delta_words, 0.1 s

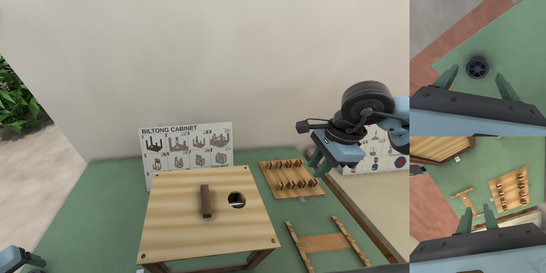R 320 348 269, 2 100 0, 7 0 100, 26. L -537 600 64, 0 100 1, 64 -1 77, 85. Base. Head -6 40. Camera 659, 0 64 76, 100 0 0

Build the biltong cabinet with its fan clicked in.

L right 1 down 11 near 1 tipnear 1 B500500500 E500501
